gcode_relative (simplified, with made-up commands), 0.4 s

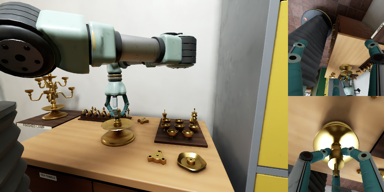R 312 -436 1011, 0 0 -100, -77 -63 0, 28, tips 0 -21 146, 19 11 146, -19 12 146. L 430 73 1153, -14 -28 -95, 99 4 -15, 142, tips 0 82 147, 71 -41 147, -71 -41 147. Base. Camera -272 -296 1198, 89 -42 -18, -43 -90 -2

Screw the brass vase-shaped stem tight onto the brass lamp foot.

T1 G91 G1 X0.0 Y-0.4 Z-0.2 A-0.3 B0.4 C-48.0 S13.2
